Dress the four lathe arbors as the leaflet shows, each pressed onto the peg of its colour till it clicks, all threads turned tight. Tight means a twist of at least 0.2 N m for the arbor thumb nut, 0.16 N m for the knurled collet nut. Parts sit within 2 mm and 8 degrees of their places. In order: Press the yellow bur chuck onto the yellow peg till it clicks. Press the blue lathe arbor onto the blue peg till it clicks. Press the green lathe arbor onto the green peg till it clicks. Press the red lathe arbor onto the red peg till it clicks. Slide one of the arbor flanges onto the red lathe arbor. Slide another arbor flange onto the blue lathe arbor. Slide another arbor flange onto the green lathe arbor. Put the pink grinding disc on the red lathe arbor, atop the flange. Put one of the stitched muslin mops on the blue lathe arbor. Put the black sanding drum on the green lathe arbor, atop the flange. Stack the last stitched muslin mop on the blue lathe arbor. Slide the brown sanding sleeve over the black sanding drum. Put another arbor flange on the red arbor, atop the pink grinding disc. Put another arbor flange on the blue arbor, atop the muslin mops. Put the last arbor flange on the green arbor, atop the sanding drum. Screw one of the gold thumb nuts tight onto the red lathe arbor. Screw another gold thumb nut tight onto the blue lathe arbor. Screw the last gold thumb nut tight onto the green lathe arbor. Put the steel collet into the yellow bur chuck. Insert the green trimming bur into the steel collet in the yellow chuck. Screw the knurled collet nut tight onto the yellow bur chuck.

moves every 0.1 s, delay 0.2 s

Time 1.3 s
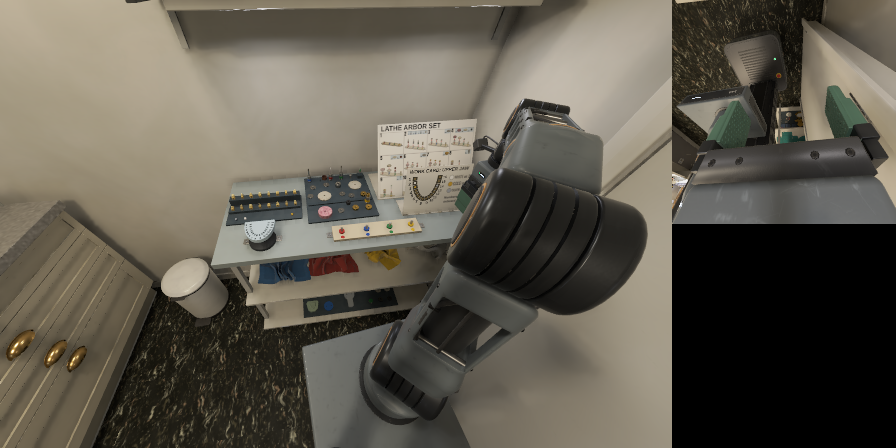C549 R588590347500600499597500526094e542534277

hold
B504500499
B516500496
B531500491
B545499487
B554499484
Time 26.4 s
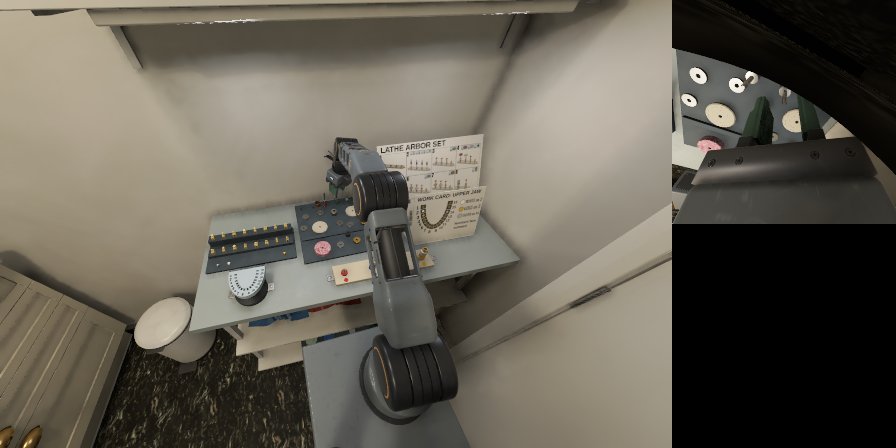C549 R500641421485598513565500576032e523572334

R500526500
R500524500
R500518500
R500513500
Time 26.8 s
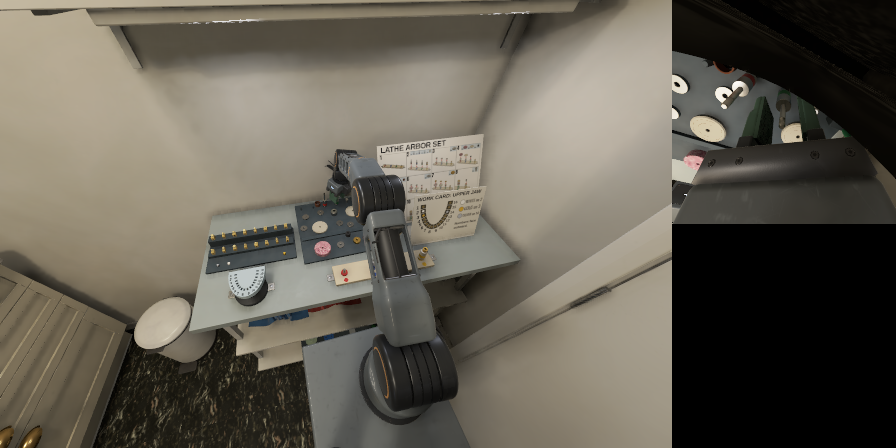C549 R500652421485598513565500576032e523576336

R500506500
hold
hold
R500500500500500500468
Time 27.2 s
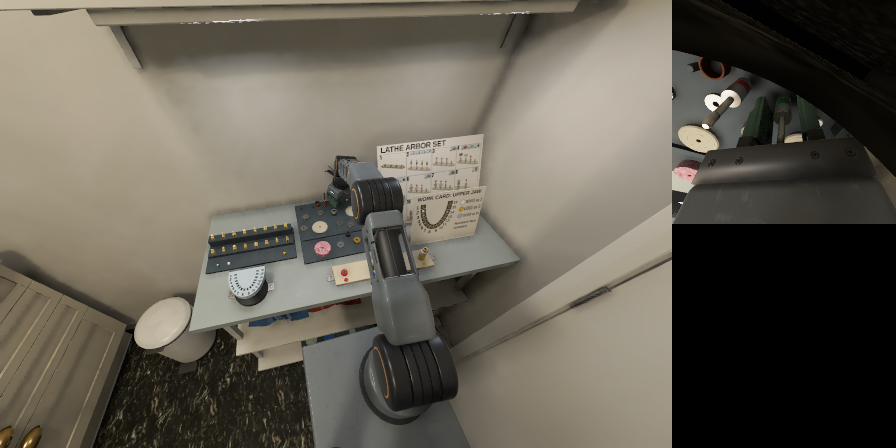C549 R500656421485598513565500576032e523578337

R500500500
hold
hold
hold
hold
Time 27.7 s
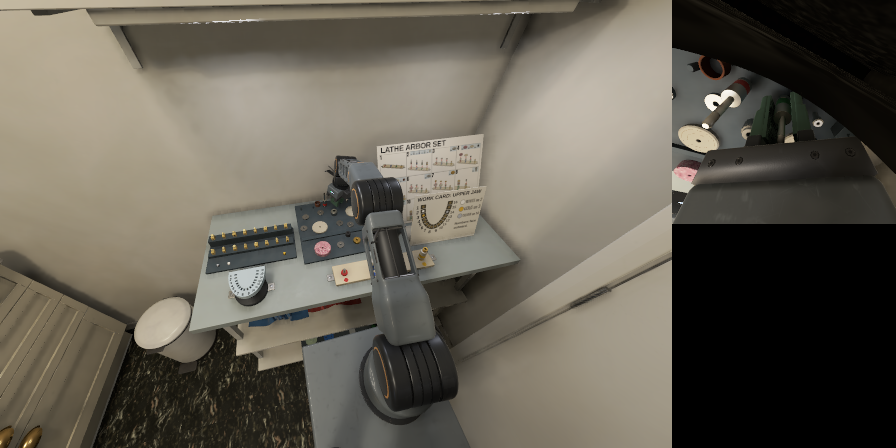C549 R500656421485598513565500576018e523578337

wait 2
R500484500
R502470497
R511467485
R521476471
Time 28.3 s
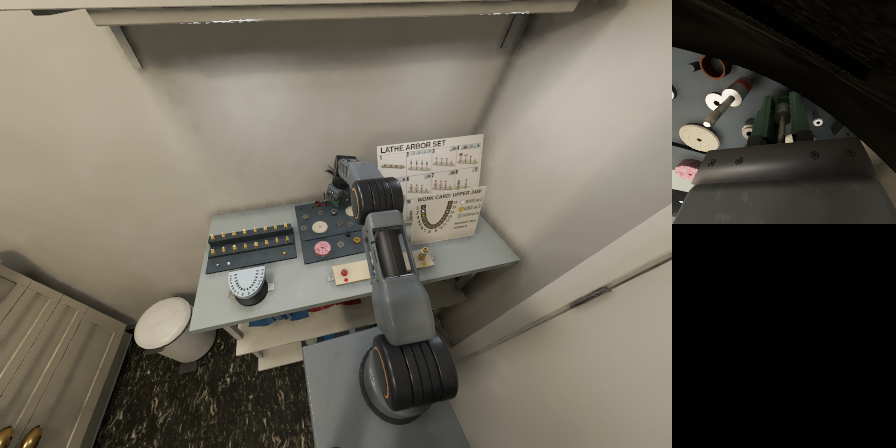C549 R500654421485598513565500576017e523577336

R528486461
R530496456
R532501454
R532501455
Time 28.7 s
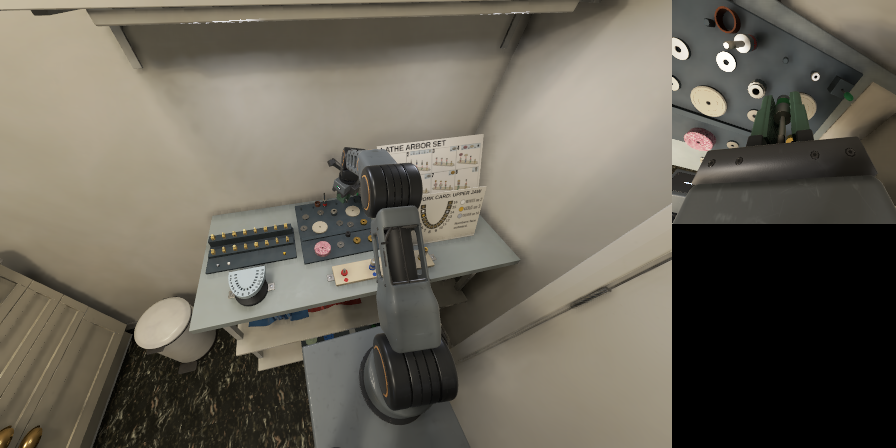C549 R508644411485598514565499576017e527562327

R532501455
R532502454
R532502454
R532501454
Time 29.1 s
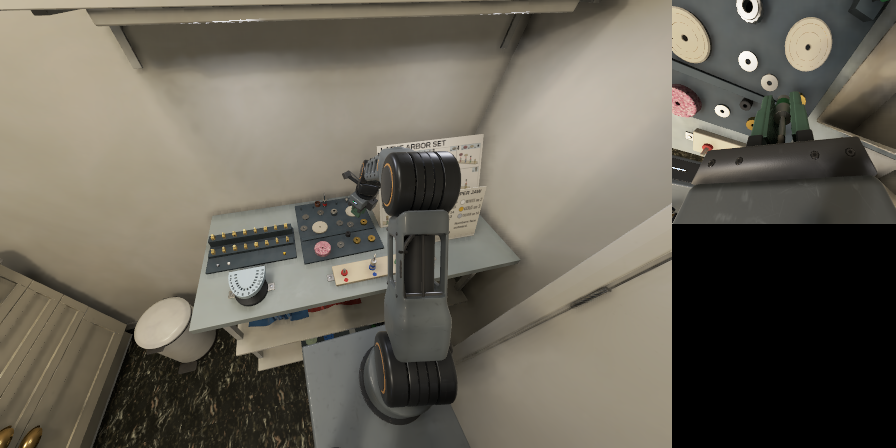C549 R522644391485598514565499576017e533549314

R532501455
R532501455
R532502454
R532502455
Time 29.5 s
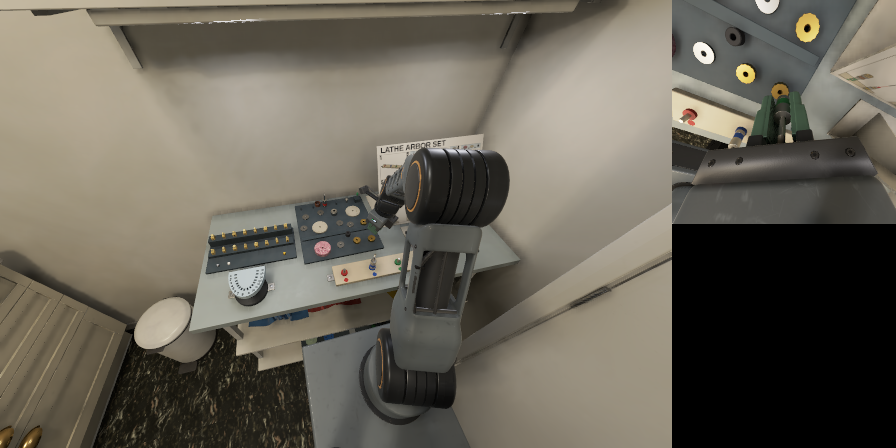C549 R534645375485598514565500576017e538541302

R529503460
R524504467
R514504480
R506503492
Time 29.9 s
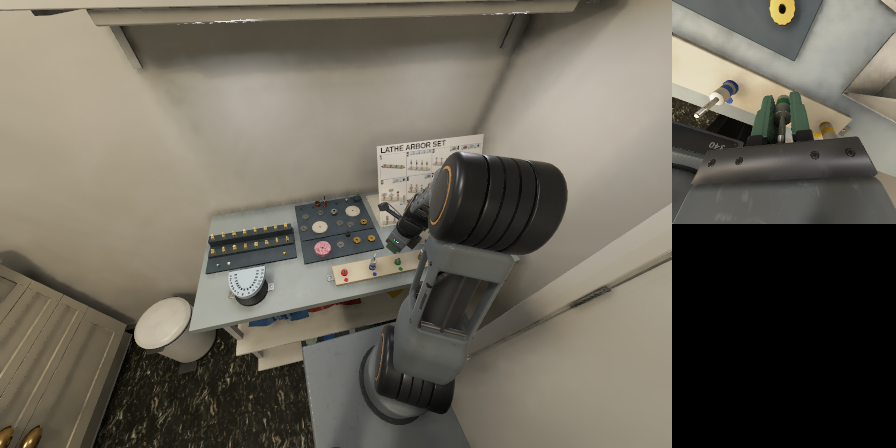C549 R549646354485598514565500576017e542537290

hold
R501501500
hold
hold
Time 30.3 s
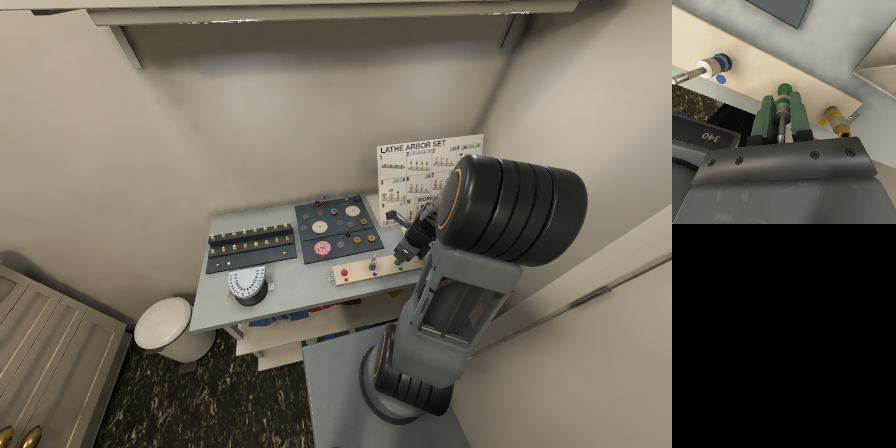C549 R553647348485598513565500576017e543536288

R500504500
R500508500
R500509500
R500507500
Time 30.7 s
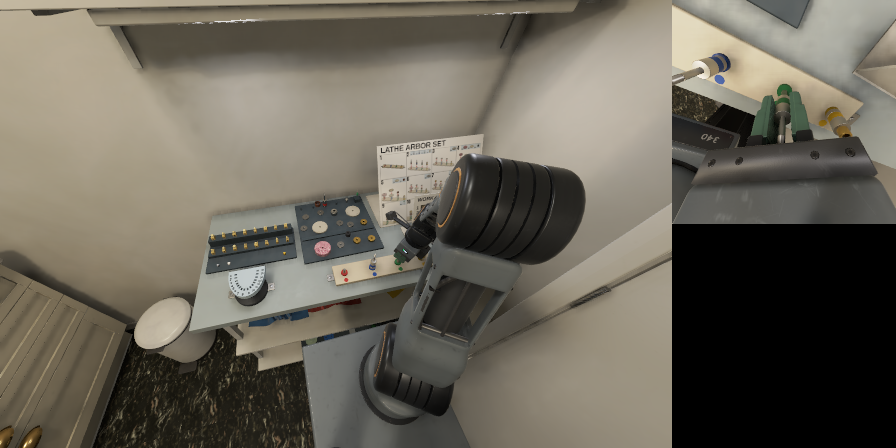C549 R553649349485598513565500576017e543536289

hold
hold
hold
R500504500
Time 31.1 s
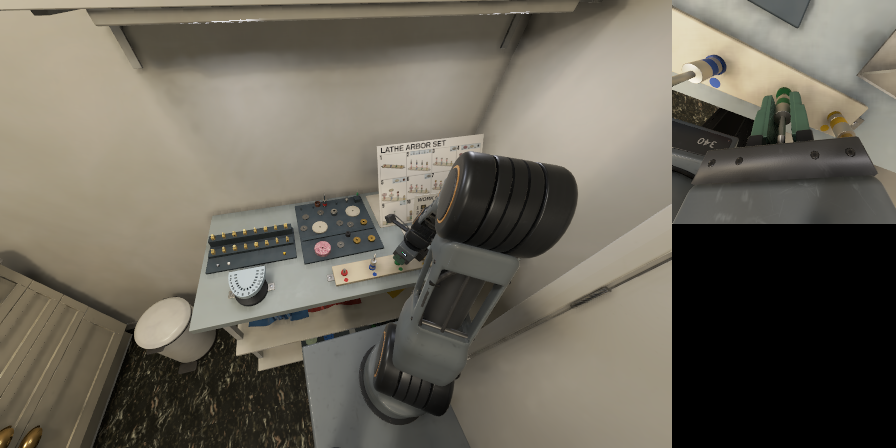C549 R553651349485598513565500576017e544537291

R500508500
R500510500
R500509500
R500509500
R501511500
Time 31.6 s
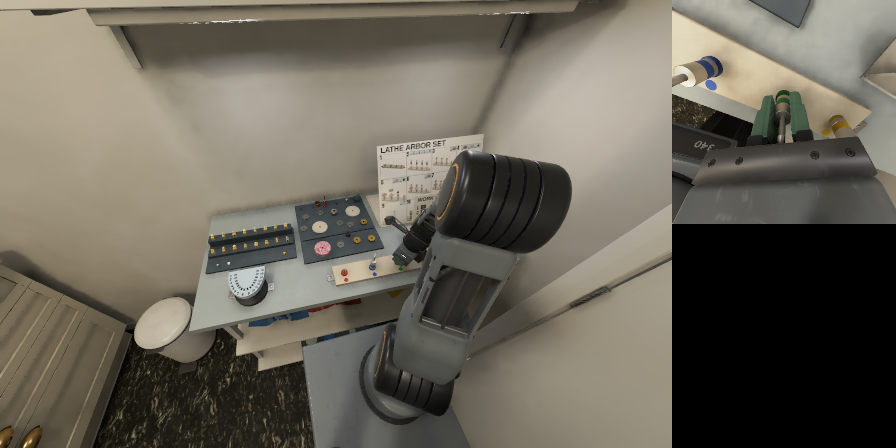C549 R553654349485598513565500576017e545538293

R501512500
hold
hold
R500504500
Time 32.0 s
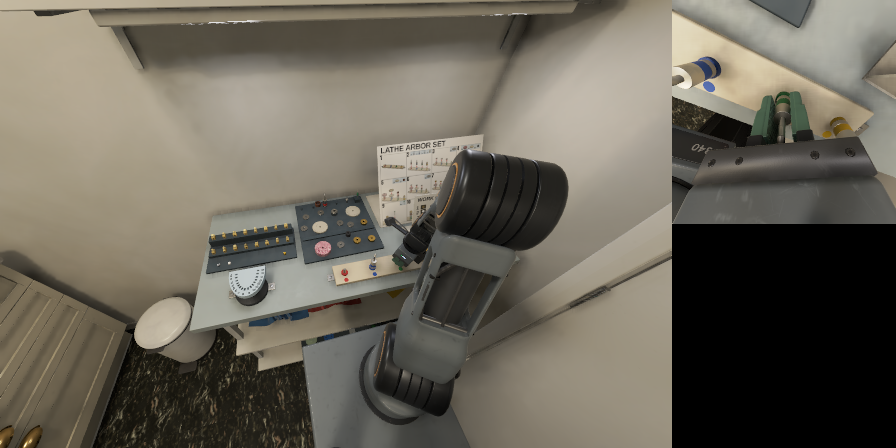C549 R553655349484598514565500576017e545538295

R500498500
R501497500
hold
hold
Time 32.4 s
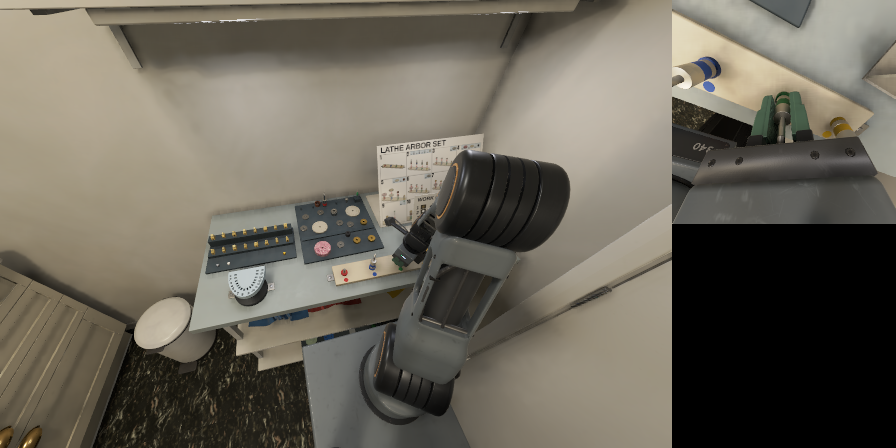C549 R553654348484598513565500576017e545538293

R501497500499500499515
hold
hold
hold
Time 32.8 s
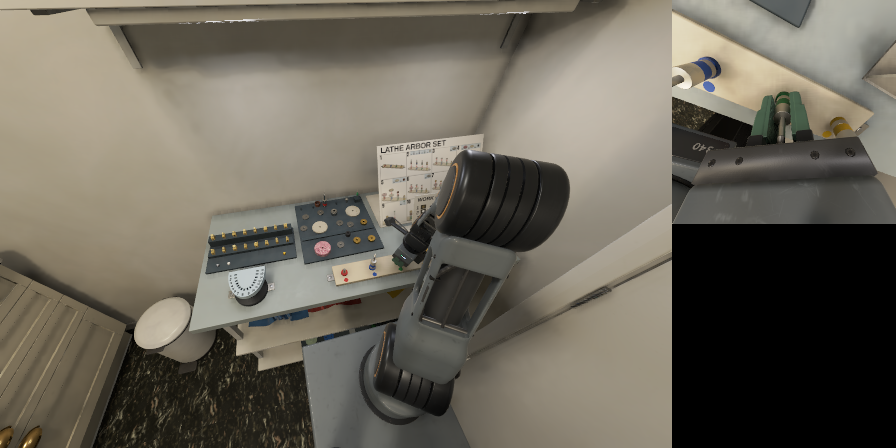C549 R553654349485598513565500576017e545538294

R500499499
hold
hold
hold
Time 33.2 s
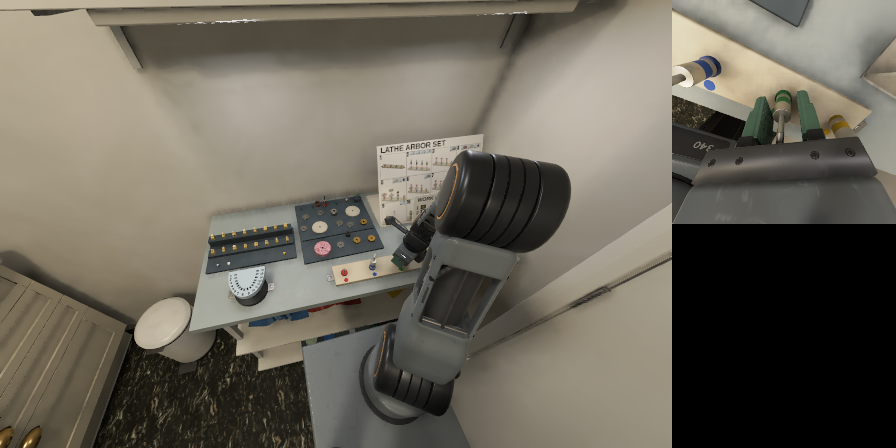C549 R553654349485598513565500576032e544538293

R500486500
R500470500
R500457500
R498453502
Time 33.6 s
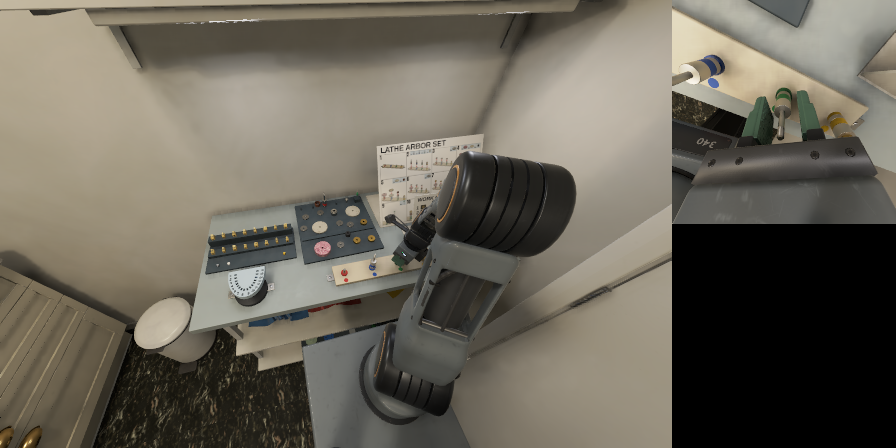C549 R553650348485598513565500576032e544537291

R490459511
R480470522
R471486532
R466499537
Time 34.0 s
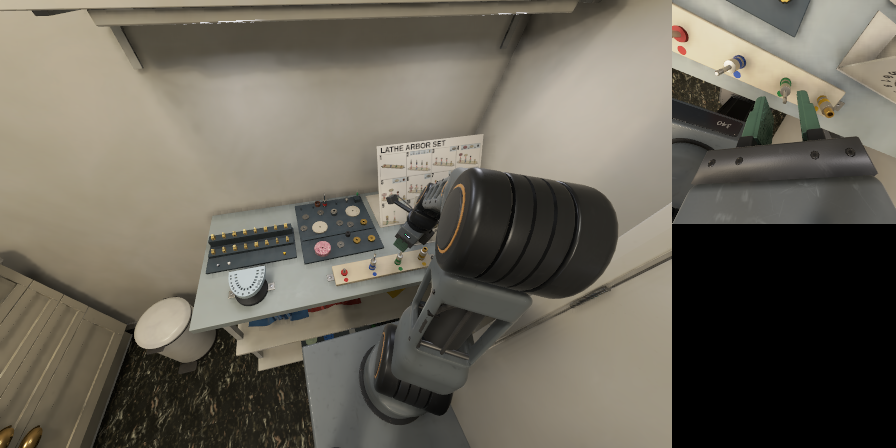C549 R552633350486598513565499576032e539534279

R464505539
R464506540
R464506540
R465507539
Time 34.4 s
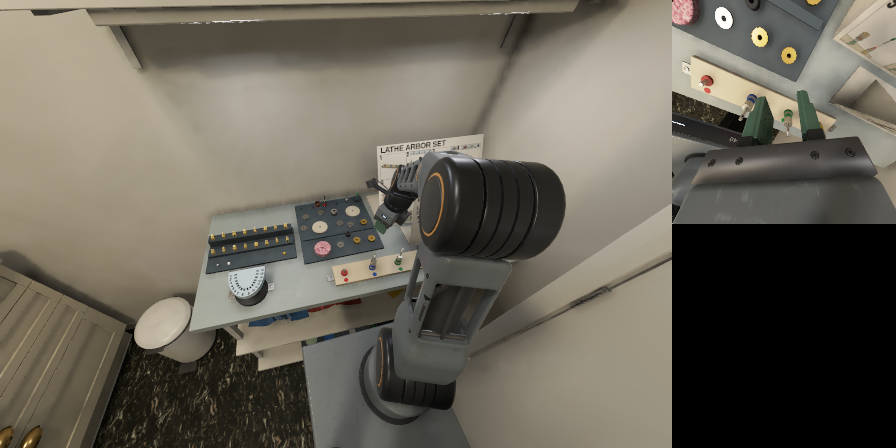C549 R538630365486598512565500576032e538536288

R464507539
R464506540
R464506540
R464506539
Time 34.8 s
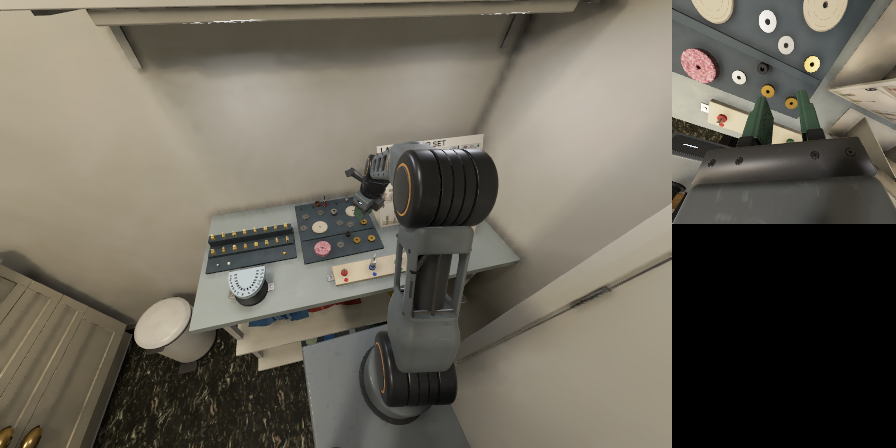C549 R521633383486598512565500576032e534541302

R464506539501499501500
R464506539
R465506539
R465507539
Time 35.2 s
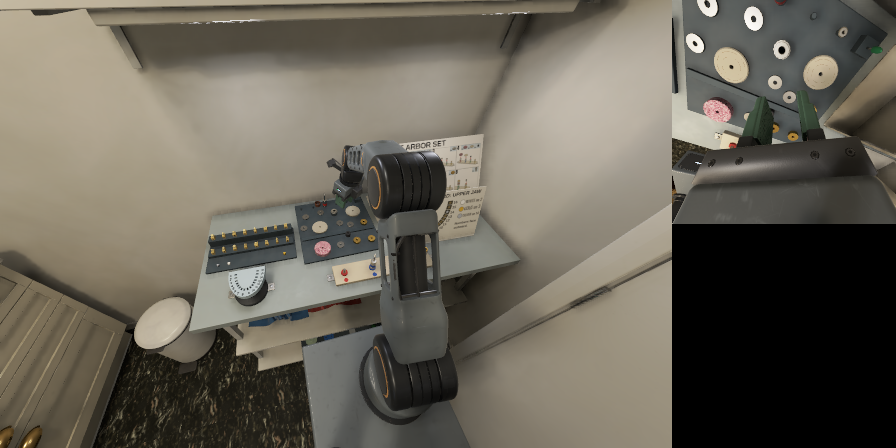C549 R507635397486598512565500576032e527550316

R468508535
R474508529
R485506518
R494505508
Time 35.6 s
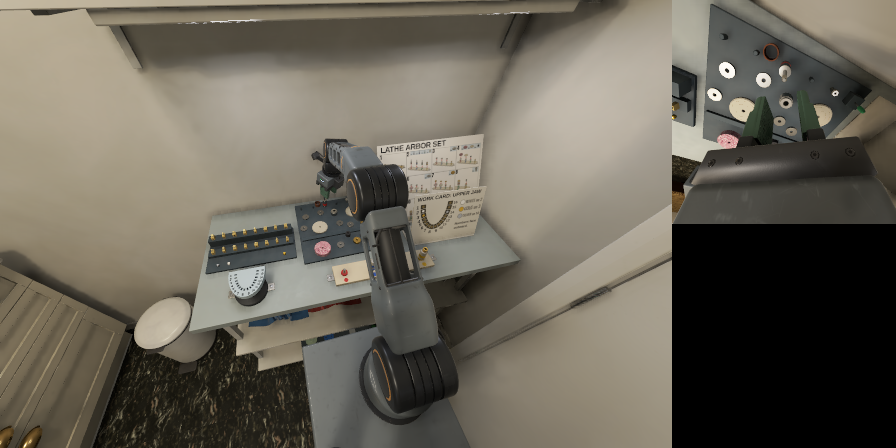C549 R491637414486598512565500576032e520565328

hold
hold
hold
R500500500
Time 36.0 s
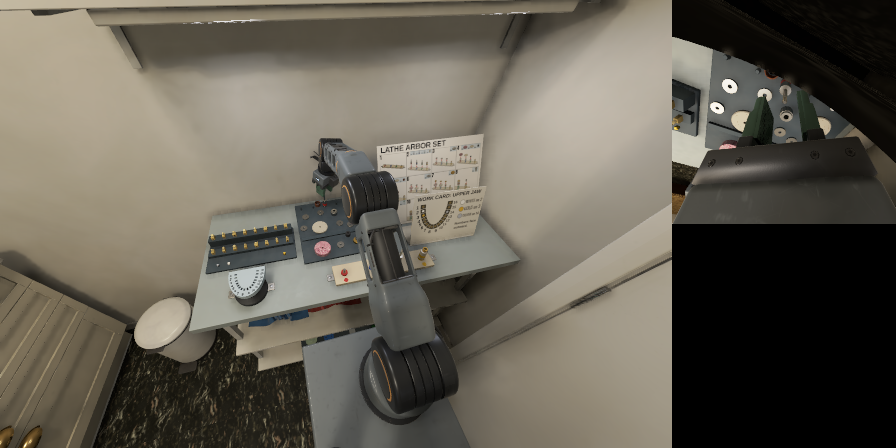C549 R488639418485598513565500576032e518571332

R500502500
R500510500
R500520500
R500528500
R500531500
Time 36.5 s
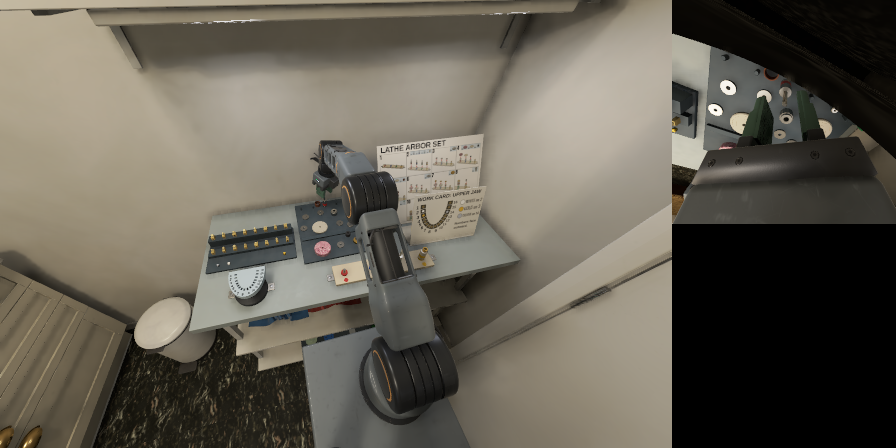C549 R488641418485598513565500576032e518572332

R500526500
R500518500
R500509500
hold
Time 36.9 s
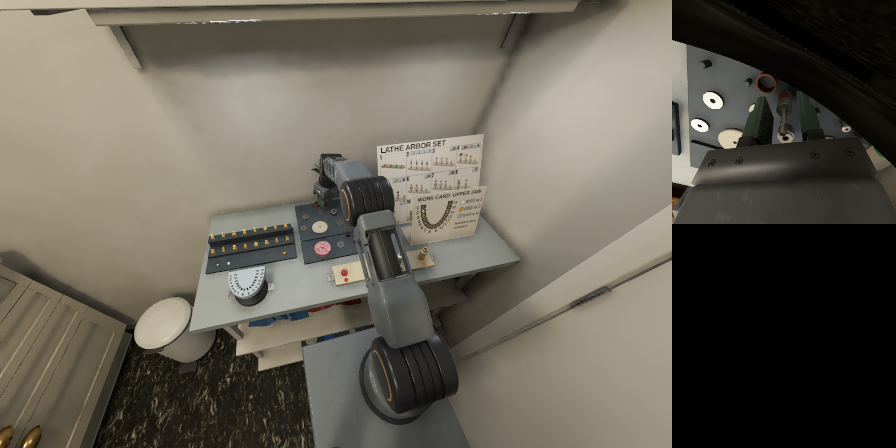C549 R488653418485598513565500576032e517576334

hold
R501499500500500500468
hold
hold
hold
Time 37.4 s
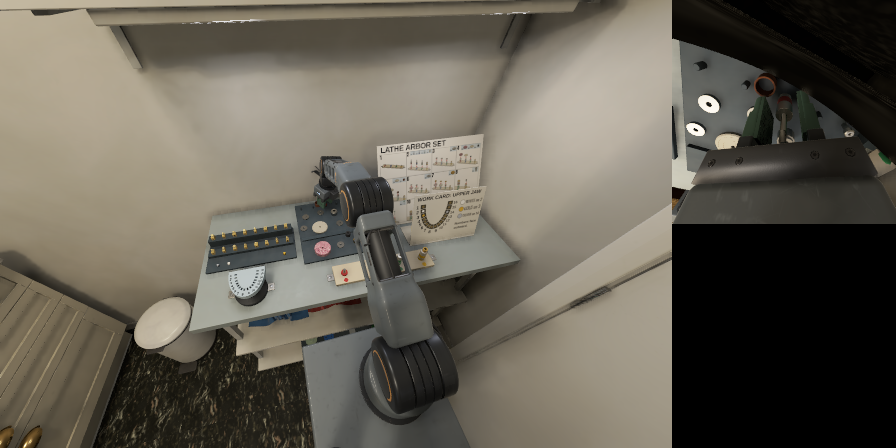C549 R488655418485598513565500576032e517577335

hold
hold
hold
hold
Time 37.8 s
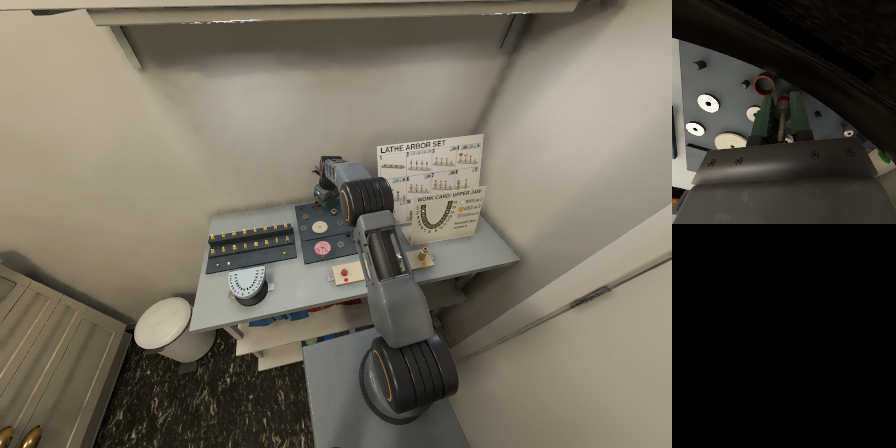C549 R488655418485598513565500576017e517577335

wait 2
R500487499
R501474496
R504468483500498500500
R507473469500496500500
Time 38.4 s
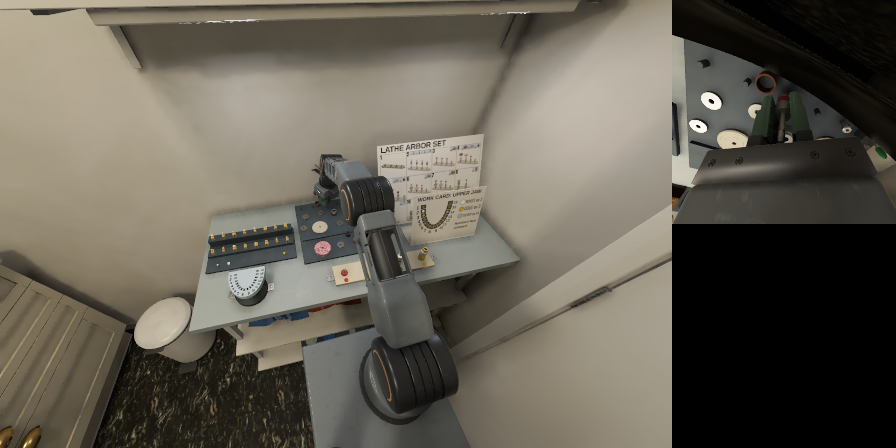C549 R488651417485598513565500576017e517576334

R510483458500494500500
R511494452499493500500
R511501450499493500500
R512502450499493500500
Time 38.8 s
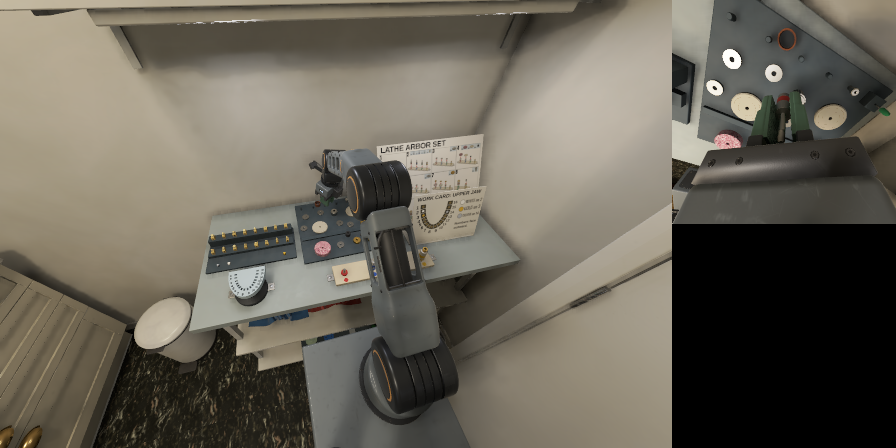C549 R492642404484598513560499580017e520561325

R512501450499492499500
R512501450500492499500
R511502449500493500500
R511502449499493500500
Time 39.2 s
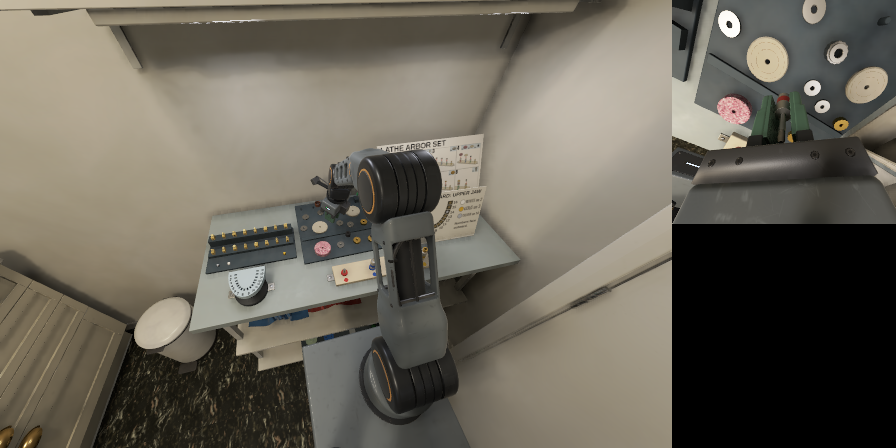C549 R497643383483598510550499586017e523548312

R512501450499493500500
R512501451499493500500
R512501451499493500500
R511502451499492500500
